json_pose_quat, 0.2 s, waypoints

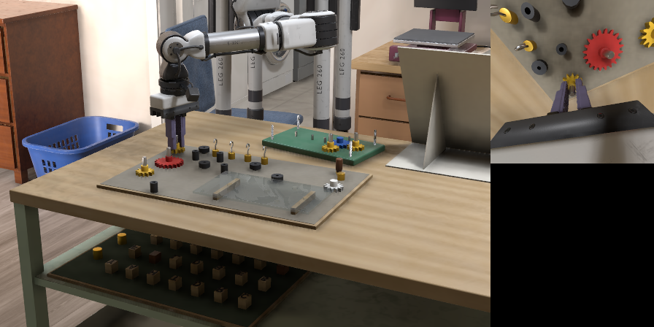R 743 -13 36, 0 0 -100, 93 -37 0, 15. Base. Camera 2374 797 604, -88 -34 -32, -36 93 -1
{"arm": {"position": [0.743, -0.013, 0.036], "rotation": [0.001, 0.828, 0.560, 0.000], "gripper": 0.015}, "base": [0.000, 0.000, 0.000]}

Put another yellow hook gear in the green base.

{"arm": {"position": [0.734, 0.002, 0.071], "rotation": [0.001, 0.827, 0.562, 0.000], "gripper": 0.000}}
